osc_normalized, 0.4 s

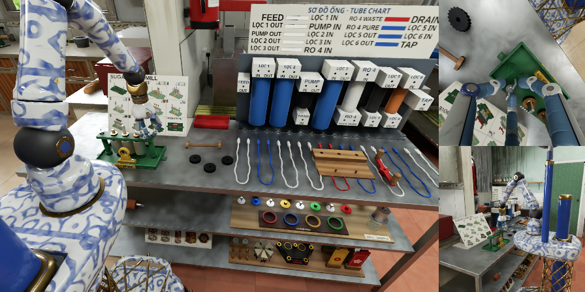R 429 -70 135, 1 -1 -100, -27 96 -1, 26, tips 0 -21 146, 18 10 146, -18 11 147. Base. Camera -315 -447 649, 80 9 -59, 11 -99 0

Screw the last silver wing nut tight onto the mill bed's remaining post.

[0.019, 0.005, -0.015, 0.000, 0.004, 0.195, 0.72, 0.000, 0.040, 0.001, -0.041, -0.027, 0.000, 0.023, -0.019, 0.007, 0.000, 0.000, 0.000]
